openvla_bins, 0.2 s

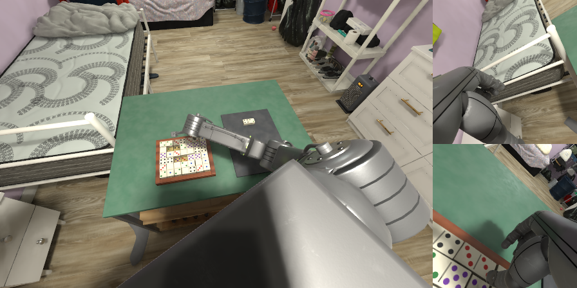R -101 -46 775, -1 54 84, -11 -84 54, 22, tips 12 16 104, 12 63 106, 6 37 62, -8 34 55, -18 32 49. L -516 123 255, 0 55 84, 57 69 -45, 81, tips 13 10 103, 18 -89 104, 3 -90 105, -11 -90 102, -24 -88 86. Base. Head -35 57. Camera 1416, 0 -55 -84

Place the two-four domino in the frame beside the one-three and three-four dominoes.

144 120 130 129 139 152 121 128 119 128 128 137 128 128 128 128 128 128 128 128 128 128 128 128 128 128 128 128 255 128 128 128 128 128 128 128 128 128 128 128 128 128 128 128 128 128 128 128 128
